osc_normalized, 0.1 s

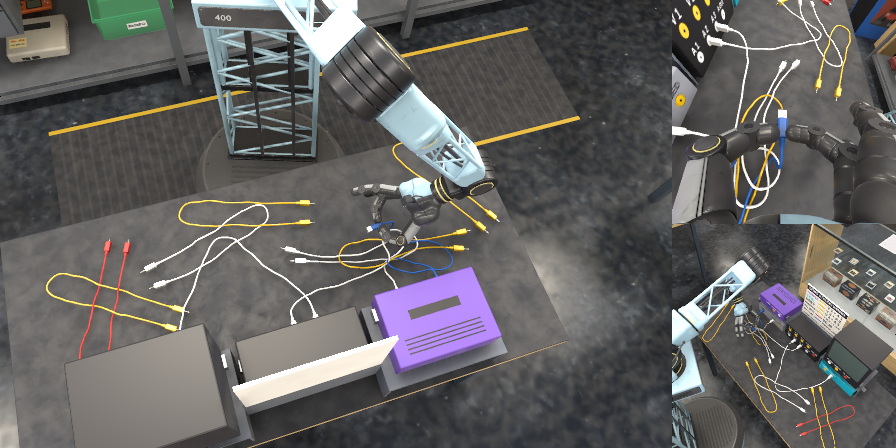R 523 314 97, 18 -72 -67, -93 -35 12, 6, tips 0 -17 158, 30 94 177, 0 12 160, -30 95 176. Base. Camera 1095 138 1374, -41 5 -91, 0 100 6

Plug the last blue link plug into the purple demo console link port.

[0.039, 0.048, 0.025, 0.013, -0.006, 0.197, 1.00, 0.000, 0.000, 0.000, 0.000, 0.000, 0.000, 0.000, 0.000, 0.000, 0.000, 0.000, 0.000, 0.000, 0.000, 0.000]
